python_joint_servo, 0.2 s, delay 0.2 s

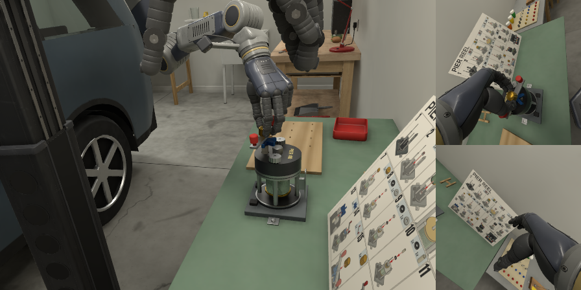R joints 92 49 -53 120 60 -100 1, 369 -393 1247, 0 0 -100, 100 0 0, 96, tips 15 -12 123, 21 106 124, 4 106 125, -13 107 122, -28 104 102. L joints 30 22 -66 95 36 -70 -26, 415 -21 1038, 0 0 -100, -42 91 0, 28, tips 14 -25 124, 24 -68 126, 7 -68 125, -10 -40 62, -22 -40 55. Torso joints 818. Base. Camera 389 -649 1288, -11 90 -42, 99 8 -8
right.servo_j([1.614, 0.854, -0.924, 2.101, 1.053, -1.737, 0.011])
right.gripper.move(0.096)
right.move_thumb(0.015, -0.012, 0.123)
right.move_index(0.021, 0.106, 0.124)
right.move_middle(0.004, 0.106, 0.125)
right.move_ring(-0.013, 0.107, 0.122)
right.move_little(-0.028, 0.104, 0.102)
left.servo_j([0.523, 0.380, -1.153, 1.664, 0.630, -1.221, -0.460])
left.gripper.move(0.028)
left.move_thumb(0.014, -0.025, 0.124)
left.move_index(0.024, -0.068, 0.126)
left.move_middle(0.007, -0.068, 0.125)
left.move_ring(-0.010, -0.040, 0.062)
left.move_little(-0.022, -0.040, 0.055)
torso.move(0.818)
base.move(0.000, 0.000, 0.000)

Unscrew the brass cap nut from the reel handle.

right.servo_j([1.617, 0.853, -0.922, 2.102, 1.055, -1.738, 0.009])
left.servo_j([0.299, 0.748, -1.121, 1.261, 1.281, -1.457, -1.311])
left.move_thumb(0.015, -0.026, 0.124)
left.move_ring(-0.010, -0.040, 0.064)
left.move_little(-0.022, -0.040, 0.058)
